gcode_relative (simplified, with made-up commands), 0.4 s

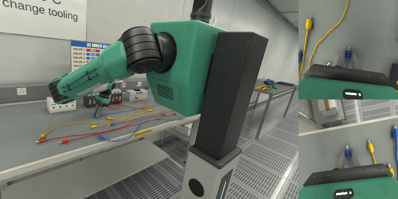R 594 -608 15, 0 -35 -94, -100 0 1, 22. L 596 148 16, 0 35 -94, 100 0 0, 22. Base. Camera -343 573 457, 70 -65 -29, -65 -75 11

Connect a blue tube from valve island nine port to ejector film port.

T1 G91 G1 X0.1 Y0.1 Z-0.4 A0.0 B0.0 C-0.5 S0.0
T2 G91 G1 X-0.1 Y-0.5 Z-1.0 A0.0 B0.0 C0.0 S0.0
